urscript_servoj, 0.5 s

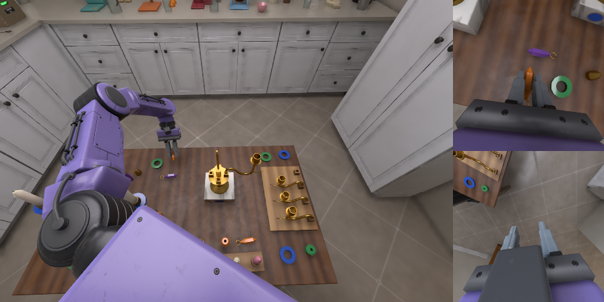R joints 119 60 78 88 -29 -131 6, 520 -359 409, 0 -1 -100, 93 -36 0, 41. L joints 100 50 19 60 -1 -93 41, 404 482 69, -46 -34 -82, -59 81 0, 19. Torso joints 760. Base. Head 29 54. Camera 113 35 746, 51 28 -81, 48 -88 0
servoj([2.0712, 1.0533, 1.3653, 1.5341, -0.5069, -2.2848, 0.1125]) # right
rq_move(145) # right
servoj([1.7508, 0.8735, 0.3296, 1.0519, -0.0113, -1.6262, 0.7235]) # left
rq_move(203) # left
set_torso([0.760])
set_base([0.000, 0.000, 0.0000])
set_head([0.4984, 0.9481])

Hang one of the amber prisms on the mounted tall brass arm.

servoj([2.0726, 1.0538, 1.3654, 1.5333, -0.5053, -2.2863, 0.1126]) # right
servoj([2.0012, 0.7911, 0.3353, 1.3537, -0.4335, -1.5273, 0.5082]) # left
rq_move(255) # left
set_base([0.000, 0.000, 0.0001])
set_head([0.4966, 0.9479])
